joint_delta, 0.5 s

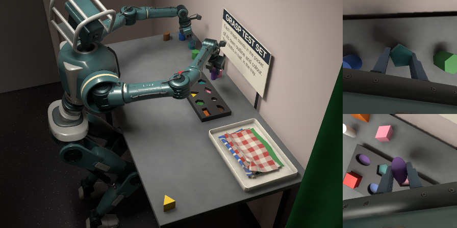R joints 96 20 -88 66 91 -72 6, 631 -57 114, 30 26 -92, 65 -76 0, 28. L joints 93 35 -100 42 101 -69 -9, 677 356 37, 29 -9 -95, -26 -97 1, 40. Torso joints 268. Base. Camera -117 -1516 1247, 25 71 -66, 94 -33 0

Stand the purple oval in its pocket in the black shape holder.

R480431539433554472275472 L499500500500500501500490 B500500500
